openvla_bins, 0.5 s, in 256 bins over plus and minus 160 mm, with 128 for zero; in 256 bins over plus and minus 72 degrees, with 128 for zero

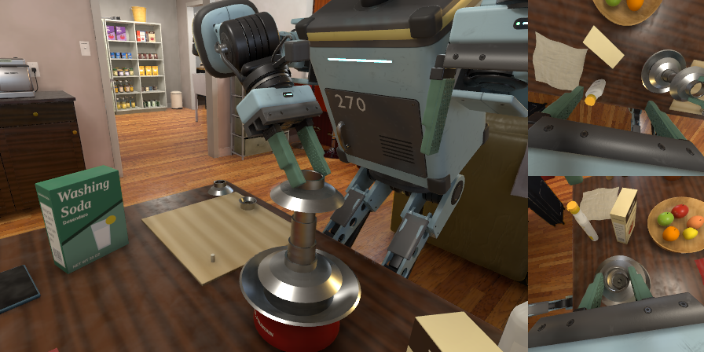R 61 -4 434, 39 91 -13, -74 23 -63, 43. L 210 -17 285, -3 93 36, -61 -30 74, 110. Camera 407, 3 -93 -36

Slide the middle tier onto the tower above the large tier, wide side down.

127 134 131 128 128 128 71 128 128 128 128 128 128 255
